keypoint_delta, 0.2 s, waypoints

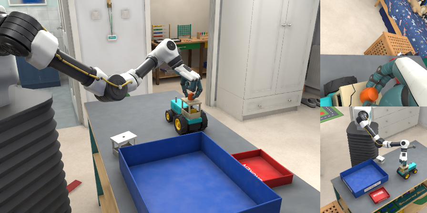R 126 384 1109, 0 100 0, 93 0 -36, 19, tips 16 30 123, 24 65 125, 6 63 124, -10 40 60, -21 40 54. Base. Camera 561, -1 37 93, 100 2 0

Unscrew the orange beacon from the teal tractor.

R500501499512500482487500517t501517494i498489497m500493497r500501497l500501498 B500500500
